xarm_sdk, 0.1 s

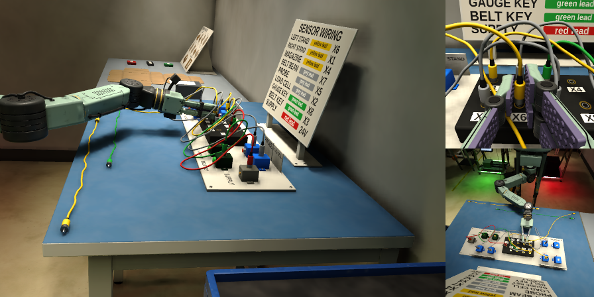R 951 27 74, 99 0 -17, 0 -100 1, 11. Base. Camera 715 -1257 397, 21 92 -32, 98 -19 9
arm.set_servo_cartesian([951.5, 26.6, 74.5, 176.0, -80.1, 3.8])
arm.set_gripper_position(80)
base.move(0.0, 0.0, 0.0)

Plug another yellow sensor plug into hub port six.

arm.set_servo_cartesian([951.5, 26.6, 61.5, 176.5, -79.3, 3.3])
arm.set_gripper_position(0)
base.move(0.2, -0.2, 0.0)
